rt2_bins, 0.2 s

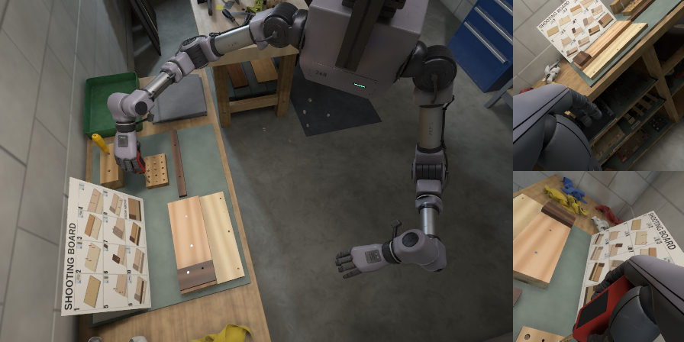R 480 -580 199, 1 -1 -100, 92 39 1, 35, tips 8 24 123, 23 72 125, 5 76 126, -13 75 122, -32 68 110. L 488 250 161, 0 0 -100, -47 88 0, 88, tips 15 5 124, 25 -98 126, 5 -98 125, -15 -99 122, -38 -94 107. Base. Camera 817 17 1109, -46 -18 -87, -40 92 2

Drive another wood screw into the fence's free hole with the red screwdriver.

0 130 132 147 128 128 128 200 128 128 128 128 128 128 128 128 128 128 128 128 128 128 128 128 128 128 128 128 128 21 128 128 128 128 128 128 128 128 128 128 128 128 128 128 128 128 128 128
